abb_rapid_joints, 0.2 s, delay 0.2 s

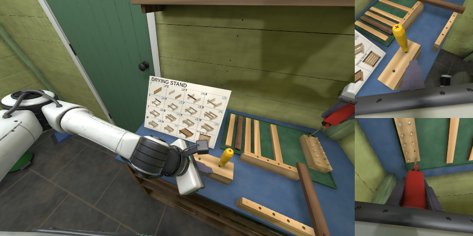R joints 94 59 -94 44 -96 72 -157, 585 -650 984, 28 -21 -93, 60 80 0, 42. L joints 83 26 -99 133 -132 56 48, 318 -84 937, 22 -59 -77, -94 -34 0, 0. Torso joints 382. Base. Head 5 45. Camera 151 7 1353, 70 6 -71, 9 -100 0
T_ROB_R: MoveAbsJ [94.4,58.9,-94.1,43.8,-96.2,72.1,-156.7], vmax, fine, tool0;
T_ROB_R: g_MoveTo 41.8;
T_ROB_L: MoveAbsJ [82.6,26.0,-99.4,132.8,-131.7,55.9,47.7], vmax, fine, tool0;
T_ROB_L: g_MoveTo 0.0;
Set_torso [381.9];
Set_base [0.0,0.0,0.0];
Set_head [5.1,44.9];

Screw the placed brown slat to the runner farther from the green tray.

T_ROB_R: MoveAbsJ [93.5,59.0,-94.1,43.8,-96.0,71.3,-156.8], vmax, fine, tool0;
T_ROB_R: g_MoveTo 31.8;
T_ROB_L: MoveAbsJ [82.5,25.9,-99.4,132.6,-131.6,55.9,47.7], vmax, fine, tool0;
T_ROB_L: g_MoveTo 0.2;
Set_base [0.0,-0.1,0.0];
